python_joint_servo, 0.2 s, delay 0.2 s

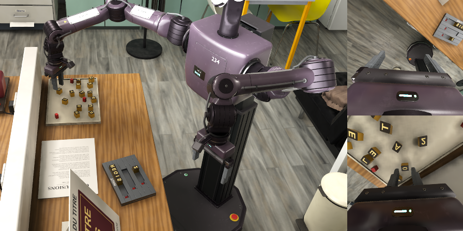R joints 100 71 -117 62 -76 11 148, 453 -591 875, -1 0 -100, 91 41 0, 33. L joints 157 45 -147 101 -82 40 126, 457 331 1127, 0 0 -100, 0 -100 0, 110. Torso joints 715. Base. Camera 1175 827 2029, -56 -52 -64, -74 67 10
right.servo_j([1.745, 1.241, -2.049, 1.085, -1.320, 0.195, 2.578])
right.gripper.move(0.033)
left.servo_j([2.734, 0.785, -2.560, 1.767, -1.436, 0.695, 2.207])
left.gripper.move(0.110)
torso.move(0.715)
base.move(0.000, 0.000, 0.000)

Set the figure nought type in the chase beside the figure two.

right.servo_j([1.715, 1.241, -2.046, 1.085, -1.285, 0.195, 2.593])
